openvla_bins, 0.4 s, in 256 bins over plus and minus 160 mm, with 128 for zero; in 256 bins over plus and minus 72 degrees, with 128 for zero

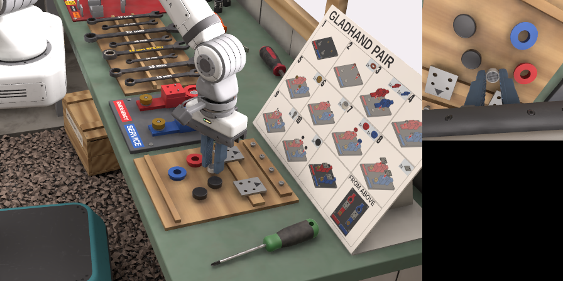R 4 43 1235, -5 82 57, -76 -40 51, 19. Base. Camera 775, 5 -82 -57

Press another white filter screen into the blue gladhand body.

128 77 136 128 139 135 35 128 128 128
